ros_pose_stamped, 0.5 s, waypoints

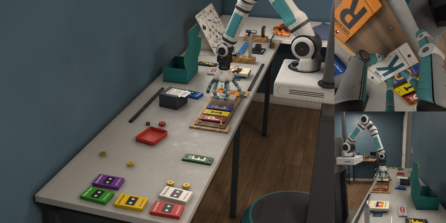R 455 -83 68, 0 0 -100, 0 100 0, 52, tips 0 -36 147, 89 -29 145, 20 27 146, -21 27 146, -89 -29 145. Base. Camera -82 2262 1078, 31 -85 -42, -94 -34 -1
pose: {position: {x: 0.4554, y: -0.0830, z: 0.0678}, orientation: {x: 0.002, y: 1.000, z: -0.001, w: 0.000}}
gripper: {position: 0.0524}
thumb: {thumb_x: 0.0000, thumb_y: -0.0356, thumb_z: 0.1465}
index: {index_x: 0.0895, index_y: -0.0294, index_z: 0.1450}
middle: {middle_x: 0.0197, middle_y: 0.0267, middle_z: 0.1457}
ring: {ring_x: -0.0207, ring_y: 0.0266, ring_z: 0.1459}
little: {little_x: -0.0891, little_y: -0.0292, little_z: 0.1447}
base: {forward: 0.0000, left: 0.0000, turn_left: 0.000}

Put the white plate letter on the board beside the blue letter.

pose: {position: {x: 0.4556, y: -0.0805, z: 0.0322}, orientation: {x: 0.002, y: 1.000, z: -0.001, w: 0.002}}
gripper: {position: 0.0379}
thumb: {thumb_x: 0.0000, thumb_y: -0.0174, thumb_z: 0.1386}
index: {index_x: 0.0897, index_y: -0.0295, index_z: 0.1455}
middle: {middle_x: 0.0209, middle_y: 0.0143, middle_z: 0.1419}
ring: {ring_x: -0.0223, ring_y: 0.0129, ring_z: 0.1419}
little: {little_x: -0.0899, little_y: -0.0294, little_z: 0.1444}
base: {forward: -0.0002, left: -0.0006, turn_left: 0.000}
